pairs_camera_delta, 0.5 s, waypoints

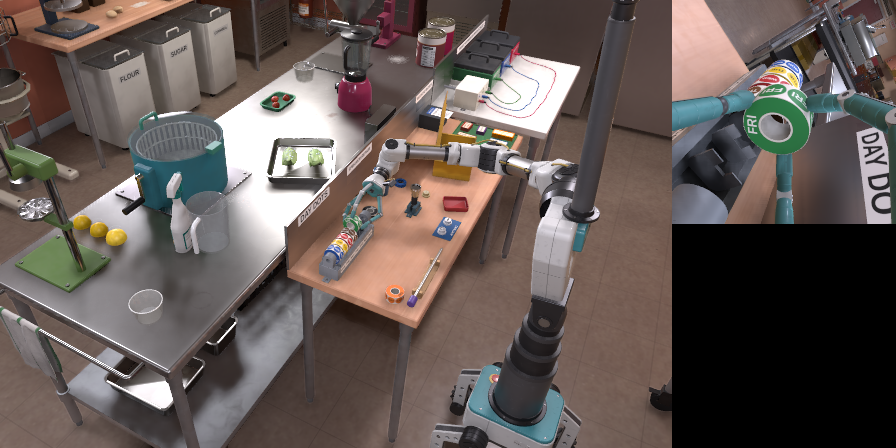R 61 -12 1928, -46 74 -49, -82 -56 -8, 54, tips 0 -35 199, 24 14 199, -32 19 199. Base. Camera 1318, 1 -78 -63

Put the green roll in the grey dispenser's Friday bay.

position x=+0 y=+26 z=+20 rotation rx=+1.1 ry=+0.6 rz=-0.6 grip=-15 thumb thumb_x=+0 thumb_y=+3 thumb_z=-1 index index_x=-4 index_y=-2 index_z=-1 middle middle_x=+5 middle_y=-3 middle_z=-1 | base forward=+0 left=+0 turn_left=+0.0
